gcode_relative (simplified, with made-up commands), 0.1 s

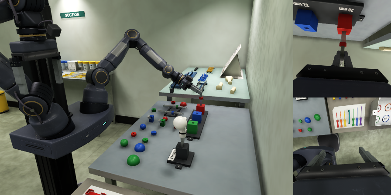R 269 -330 1160, 0 0 -100, 0 -100 0, 110. L 601 419 942, 87 0 -50, 0 100 0, 11. Base. Camera 768 -736 1294, -38 87 -31, 92 39 -4

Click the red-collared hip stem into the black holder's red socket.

T1 G91 G1 X-0.2 Y-0.4 Z0.0
T2 G91 G1 X-0.3 Y0.1 Z-2.6 A0.0 B0.0 C0.0 S0.0
